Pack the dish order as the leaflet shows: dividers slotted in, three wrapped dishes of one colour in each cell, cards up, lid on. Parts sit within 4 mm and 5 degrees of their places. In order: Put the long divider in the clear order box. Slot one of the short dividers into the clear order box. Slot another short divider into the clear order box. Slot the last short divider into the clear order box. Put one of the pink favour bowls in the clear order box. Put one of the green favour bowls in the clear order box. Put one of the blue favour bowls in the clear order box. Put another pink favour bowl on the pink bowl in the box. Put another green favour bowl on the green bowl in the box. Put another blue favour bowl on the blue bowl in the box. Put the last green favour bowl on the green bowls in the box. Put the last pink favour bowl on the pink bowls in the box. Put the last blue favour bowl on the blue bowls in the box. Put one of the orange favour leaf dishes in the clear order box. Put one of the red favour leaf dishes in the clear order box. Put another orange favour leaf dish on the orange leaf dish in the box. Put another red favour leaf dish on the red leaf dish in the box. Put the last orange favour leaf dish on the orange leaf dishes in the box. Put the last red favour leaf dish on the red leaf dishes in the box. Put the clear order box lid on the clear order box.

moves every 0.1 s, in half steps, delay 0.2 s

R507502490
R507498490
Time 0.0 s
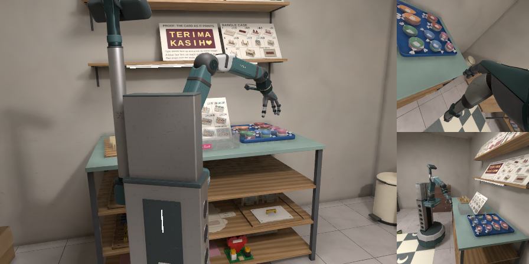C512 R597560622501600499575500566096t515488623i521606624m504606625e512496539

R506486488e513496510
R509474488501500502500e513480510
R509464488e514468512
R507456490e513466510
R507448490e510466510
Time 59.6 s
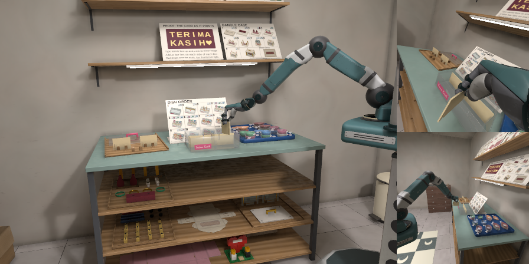C512 R538572635453588496435469570000t497550617i519535619m504555627e643480590

R491504555503506500500
R491502555503506500500
R491504555503504500500
R491502555503504500500
R491504555503504500500
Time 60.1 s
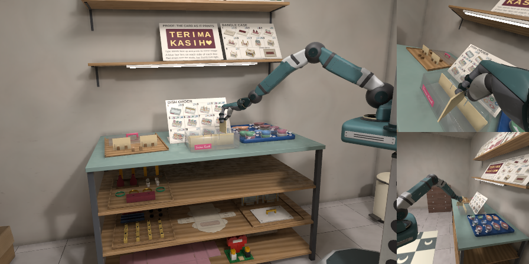C512 R535573651453588500439468573000t497550617i519535619m504555627e641486595

R491504555503504500500
R491504555503504500500
R493504553503504500500
R493504553503504500500
R491504555503504500500
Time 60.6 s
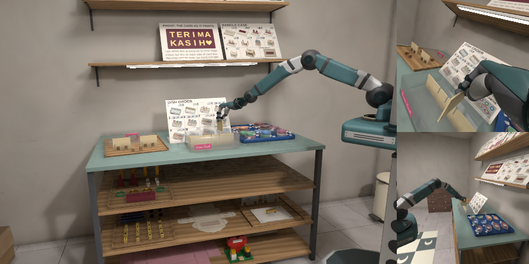C512 R533574666454589504442466574000t497550617i519535619m504555627e639494601

R491504555503504500500
R492504552503504500500
R493502546503504500500
R495502536
R497502520
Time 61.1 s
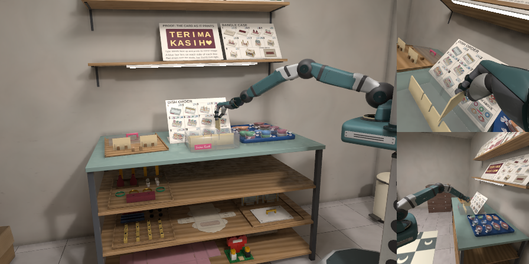C512 R530574680454589508445465576000t497550617i519535619m504555627e638504607

R500502507
hold
hold
R499502498
R499508496
R498514494
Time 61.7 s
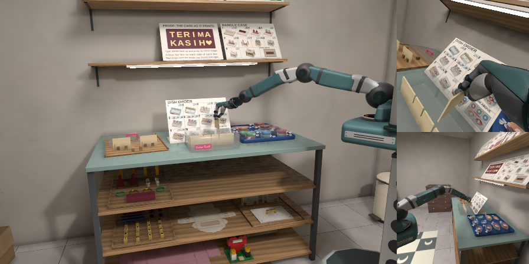C512 R529574684454589509446465576000t497550617i519535619m504555627e637509609

R498514494
R498512494503498500500
R499510496
R500506497500500500500
hold
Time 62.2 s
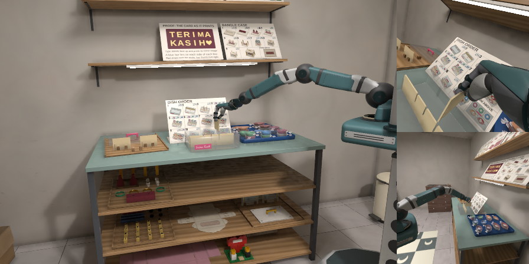C512 R529577683454588509445464575000t497550617i519535619m504555627e637510609

R500500500
hold
R500506500
R499512498
R499514498
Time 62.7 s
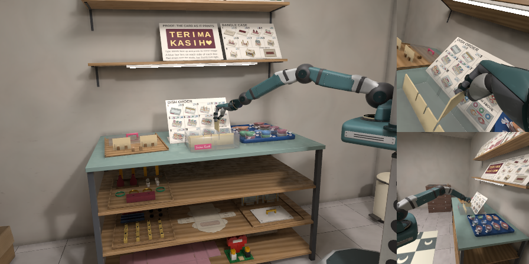C512 R529577683454588509445464575000t497550617i519535619m504555627e637510609

R502514499
R500514500
R500512500
R499512498
R500514500
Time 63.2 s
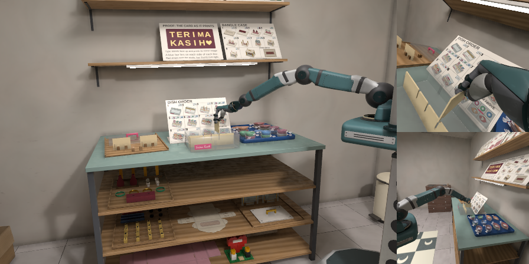C512 R529580683454588509445464575000t497550617i519534619m504555627e636511610

R500514500
R500514500
R499514498
R499514498
R500512500500500500500
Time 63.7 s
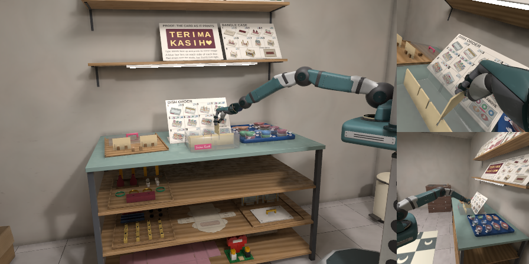C512 R529583683454588509445464575000t497550618i519534619m504555627e636513610

R500512500
R500514500
R499514498
R499514498
R499512498503498500500
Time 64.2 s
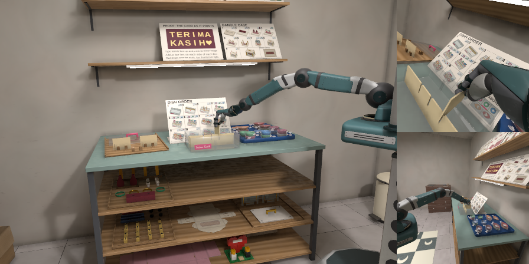C512 R529586682454589509445464576000t497550618i519534619m504555627e635515610

R499510498
hold
R500502500
hold
hold
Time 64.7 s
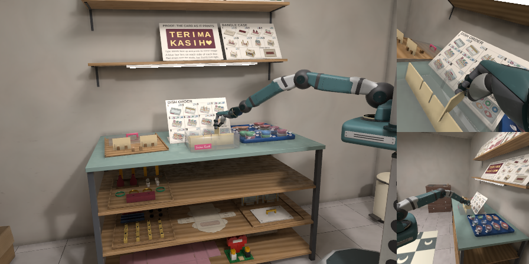C512 R529589682454588509445463575000t497550617i519534619m504555627e635517610

R500504500
R500508500502500499500
R500510500
R500512500
R500514500
R499514498
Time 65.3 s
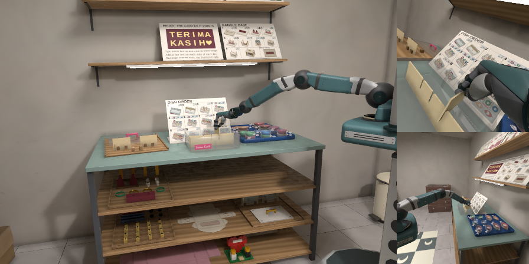C512 R529590682455589510444463574000t497550618i519534619m504555627e635517610

R497514500
R497516500
R500516500
R500514500
R500514500
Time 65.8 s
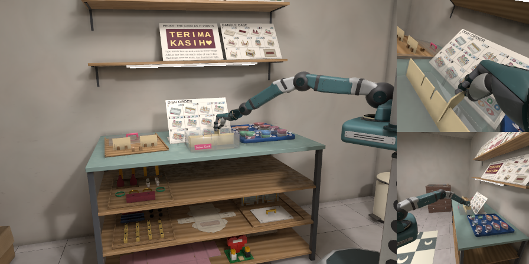C512 R529593682455589510444463574000t497550618i519534619m504555627e635520611

R499514498
R499514498
R499514498
R499514498
R499514498
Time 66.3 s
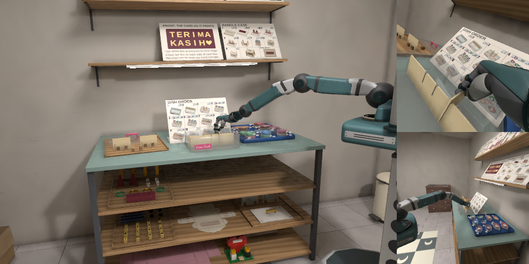C512 R529595682454588510444463574000t497550618i519534619m504555627e634522611

R499514498
R500512500
R500510500
hold
R497506500499500498500
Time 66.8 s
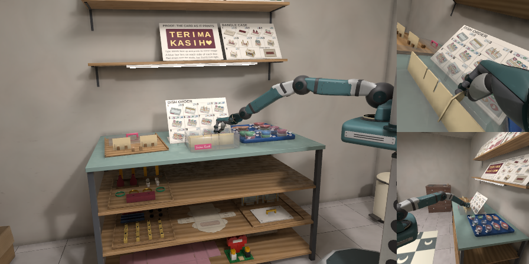C512 R529598682454588510444463574000t497550618i519534619m504555627e634524611

hold
hold
hold
Rt517515495i500499499m500488494
Rt514501501i502513505m500501498
Rt513482506i502529507m500512498
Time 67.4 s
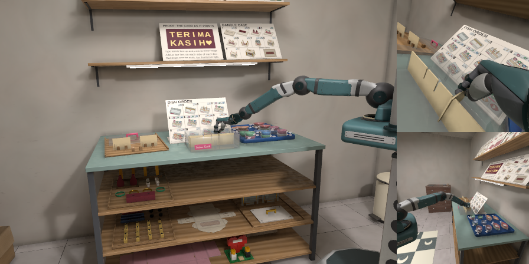C512 R529598682455589510444463574000t497550617i519534619m504555627e634524611

R500506500t516476507i502529506m500515499
Rt516471507i500518502m500514500
Rt515478503i500512501m500510500
Rt515485500i500507500m500506499
Rt513491499i500505500
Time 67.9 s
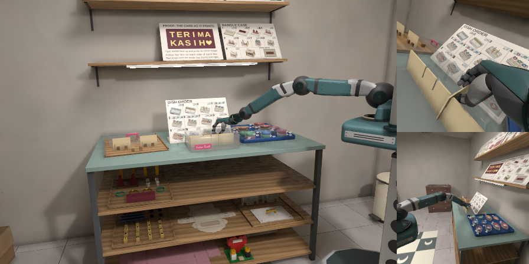C512 R530599683455589509444464575028t508525624i521565625m504571626e634525611

Rt510495500
Rt505499500i500499499m499503500
Rt502512499i500494498m499500500
Rt501523496i499488497m499496499
Rt503532491i499483495m500492498
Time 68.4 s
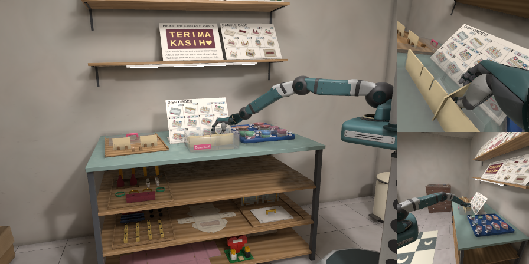C512 R529599683455589509444464574039t515517624i521570625m505573624e634524611

Rt504527492i499488497m500491498
Rt505515496i500498500
Rt505504500i500507503m499492499
Rt504499501i501509503m499493499
Rt504496502i501508502m499494499
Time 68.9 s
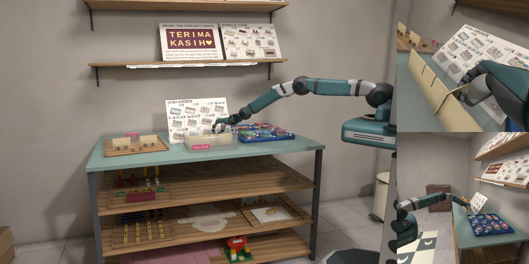C512 R529599682455589509443464574013t511536621i520555621m505574625e634524611

R502502503502500499500t504495501i500506501m500495499
R504502502505498496500t504495501i500505501m500497499
R504502502508494494500t504495502i500504501
R504500502510492490500t503495502i500503501
R504498502513490487500i500502500
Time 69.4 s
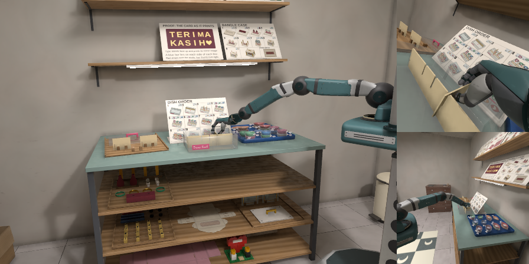C512 R529599682457589511442463572025t513530623i521567625m505572626e634525611

R504498502515488486500t501498500i500502500m499498500
R503498500515488486500t501501500i500495500m499497500
R503500500515488486500
R503498500517488487500t500497500i500503500m500500499
R503498500517486487500
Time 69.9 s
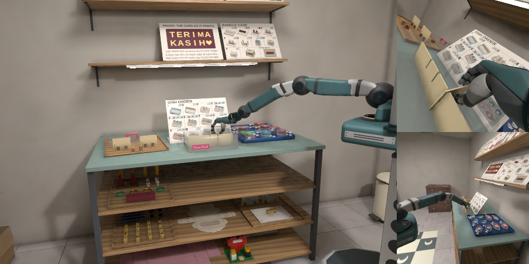C512 R529599682465592517431462562029t515526624i521568625m504571626e634524610

R502498499515486486500i500505500
R502500499515488486500
R502500499515488486500
R502500499513488487500m500499500
R502500499511490489500
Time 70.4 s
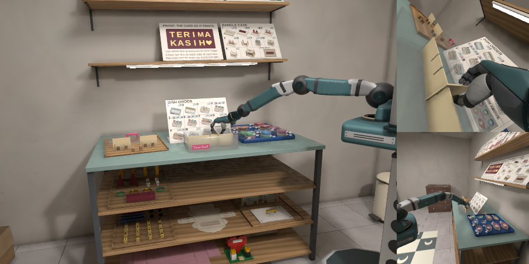C512 R530598683474593528420464547033t515523624i521571625m504572625e634524610

R500502497508492494500
R500502497505496496500
hold
hold
R500500500
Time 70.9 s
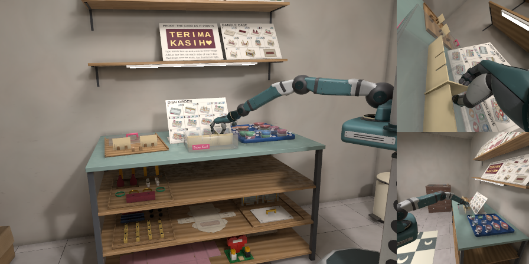C512 R531598683479592534413467537033t515523624i521571625m504571625e633523610

R496494498
R493484498
R494466499
R497454500
R500458497
R500468497
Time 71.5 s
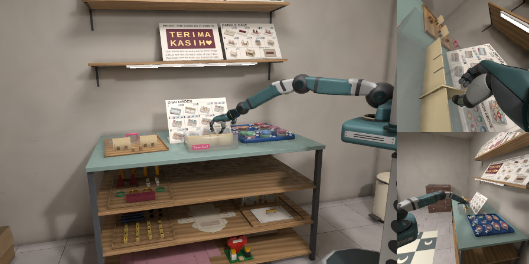C512 R530594683479592534413467537033t515523624i521571625m504571625e634521609

R499484498
hold
R500500500
hold
R504502499t500504500i500496500m500496500
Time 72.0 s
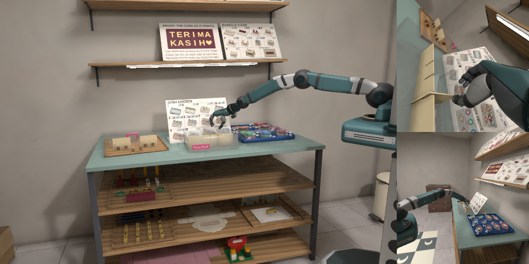C512 R530587682479592534413467537033t515523624i521571625m504571625e634516609

R520502500502500499500t501507499i500496499m500498499
R541500504503502498500t500503500i500497500m500497500
R569498505503504498500t501508498i500495499m500498499
R592500508504506495500t500499501i500500501m500499501
R605498508504506495500t500507499i500496499m500498500
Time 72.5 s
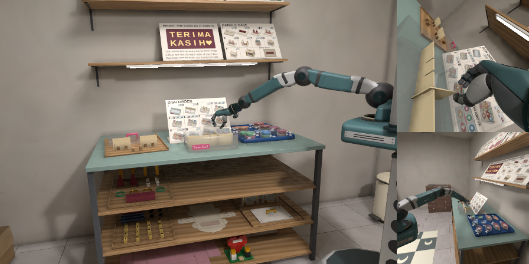C512 R534586683480591535413467537025t515528624i521567625m504568624e636511609

R610498509504508495500t500496501i500502501m500501501
R610498509504508495500m500500501
R611500510504508495500
R611500510505508494500
R611500510504508492500
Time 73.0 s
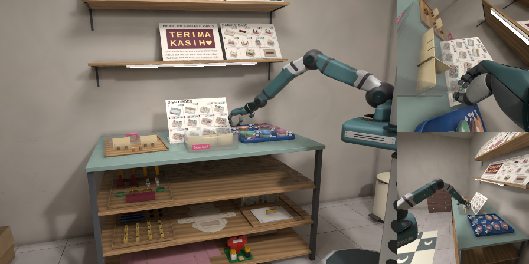C512 R558586685485591539415468541021t515530624i521565625m504567625e647492609

R613500512502510493500m500500499
R613500512502512493500
R613500512502512493500
R613498512504512495500
R610498511504512495500
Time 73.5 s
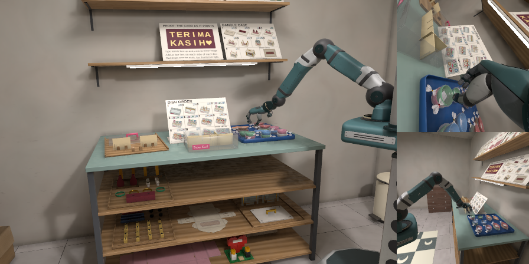C512 R588585688492590544417470547025t515527624i521567626m504567625e659480610

R610500511504512492500
R613500512502514493500
R611500510502514493500
R611498510502514493500
R612500507502516493500
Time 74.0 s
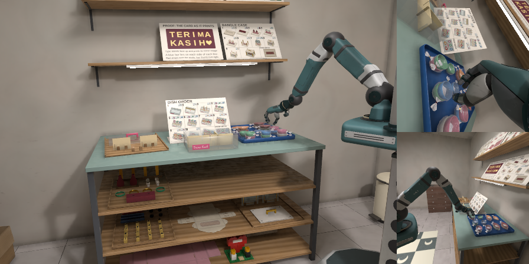C512 R620584691503588547422473556025t515526624i521567626m504567625e670473610

R612498507502516493500
R610498506502516493500
R608498505502518493500
R609498504502518493500
R606496504504518492500
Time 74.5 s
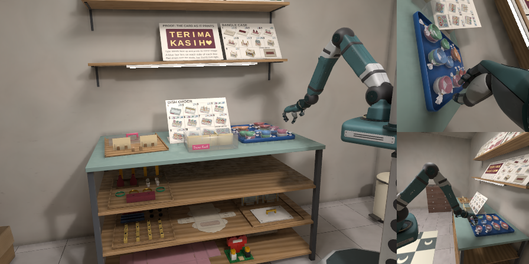C512 R647584694513587548428475565025t515526624i521567626m504567625e682468610

R605496502501518492500
R605496502501518492500
R604496504501520492500
R602498502501520492500
R602496502501520492500
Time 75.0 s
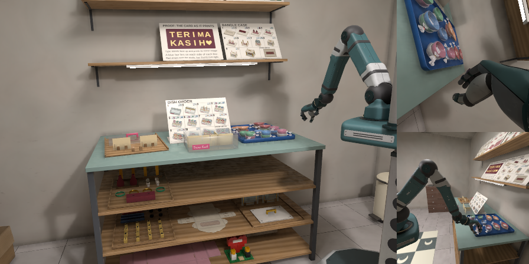C512 R678584698526585545438478575025t515526624i521567626m504567625e693465609

R602496502501520492500
R601496503501520492500
R603498506501518492500
R605500508500518493500
R607502508500518493500
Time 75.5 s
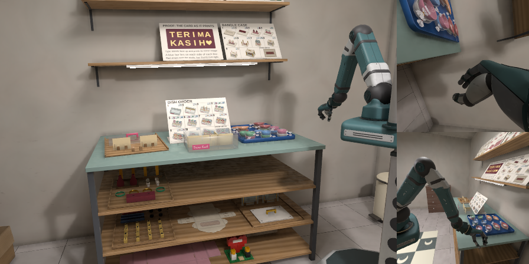C512 R710583700539583540452482586025t515526624i521567626m504567625e703464609

R607500508500518493500
R607500508498516494500
R608498505497516492500
R610500506500516493500
R612500507500514493500
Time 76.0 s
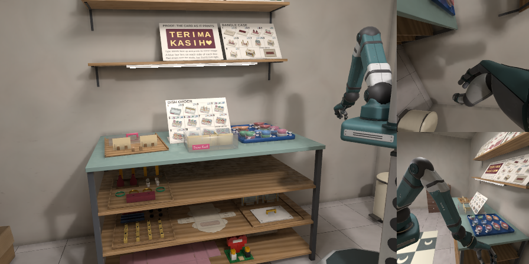C512 R739583703550581532465485593025t515526624i521567626m504567625e714467611

R612500507498514494500
R610500506498514494500
R608500503498512494500
R600500502498510494500
R577500501499508496500
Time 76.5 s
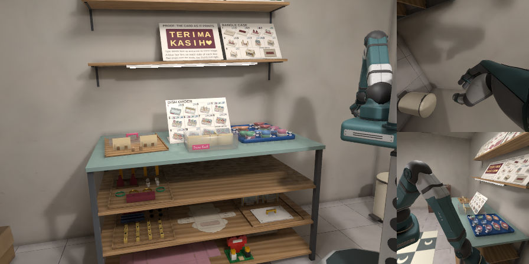C512 R768583707558578523477489597025t515526624i521567626m504567625e725471613

R553500497500504497500
R528498494500502497500
R512498493
hold
hold
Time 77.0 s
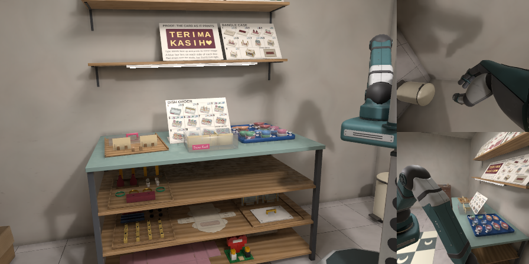C512 R785583708562576518483491598025t515526624i521567626m504567625e731475614

B499500501
B492500510
B478499527
R504500492 B464499545
R503498490 B455498557
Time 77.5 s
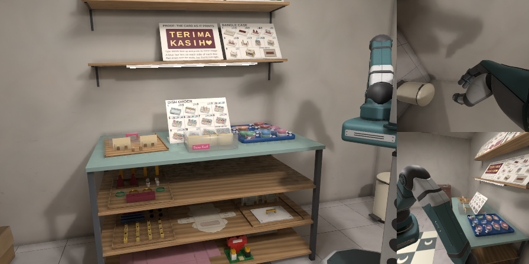C512 R784583708562576519481491598025t515526624i521567626m504567625e731475614

B452497562
B455497558
B463498545
B476499528
R504504502 B491500512
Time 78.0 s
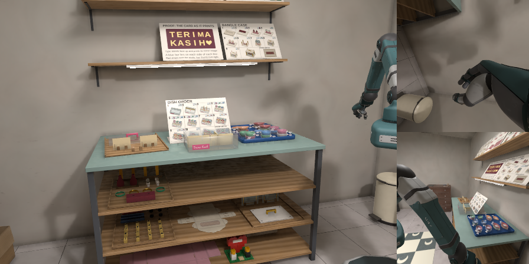C512 R767583703557576530463491592025t516526624i521567626m504567625e734475601

R505510509 B503500505
B511500509
B518500518
R499498498500500500500 B524500526
R495490486 B530501533
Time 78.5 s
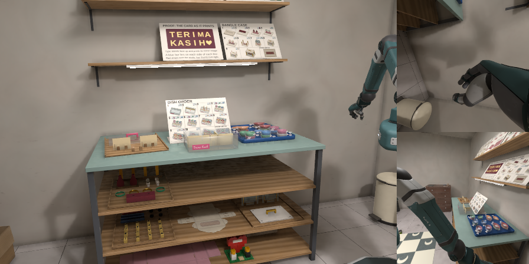C512 R759584704555577534457491590025t515526624i521567626m504567625e734479601

B536501541
B541502546
B546502551
R504502499 B551502556
R504502499 B556503562
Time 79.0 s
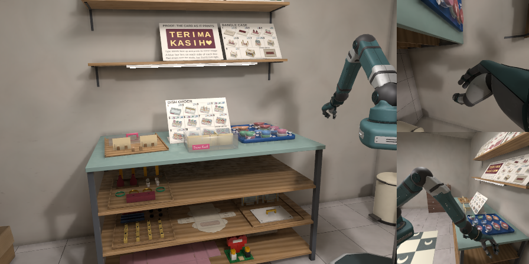C512 R716583715549576542444491582025t515526624i521567626m504567625e709475607

R502500496 B560504568
B564504570
B567505572
B569505576
B571505578
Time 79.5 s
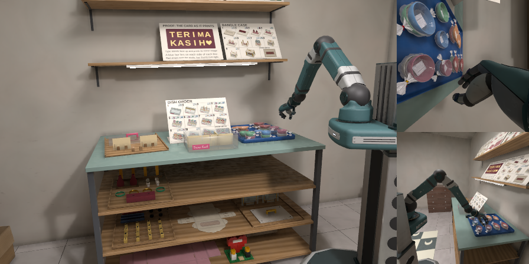C512 R651583721539576551428491568025t515526624i521567626m504567625e664475613

R506498495 B573506579
B574506581
B574506579
B574506580
B573506579
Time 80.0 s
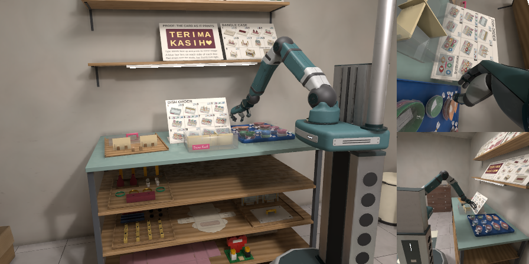C512 R558583703519577561409490541025t516526624i521567626m504567625e608475607

B571506577
B569505574
B566505571
B563505568
B559504565
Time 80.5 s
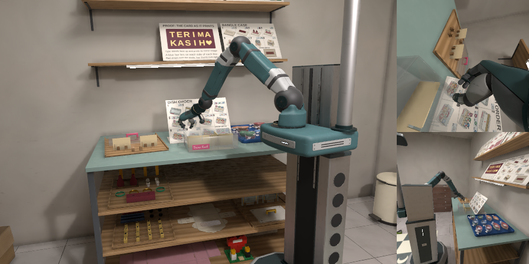C512 R479583661501577564401491513025t516526624i521567626m504567625e555476583

B554504561
R475514481 B550504555
R480506475 B546503549
B541503541
B534502535
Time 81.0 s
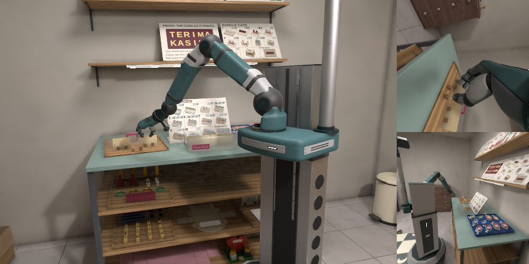C512 R433584619487577562401491490025t516526624i521567626m504567625e519477554

R487504480 B528502527
B522501520
B515501513
R492498476 B509501507
hold
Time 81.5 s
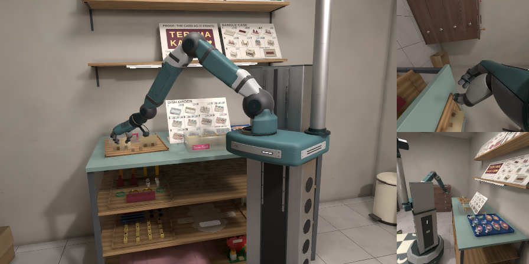C512 R408583585478577560403491477025t516526624i521567626m504567625e502477534

B504501497
B508501492
B515501484
B521500475
R492502476 B527500466
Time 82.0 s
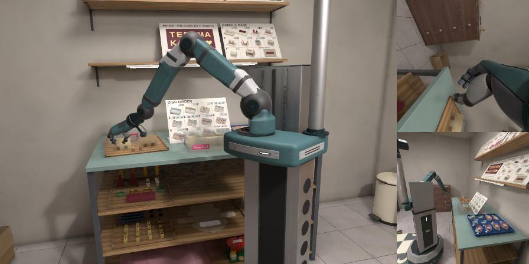C512 R406583583478577560403491477025t516526624i521567626m504567625e500477531

R490502477 B533499458
B538499450
R487502477 B543498444
B548497439
B552496435
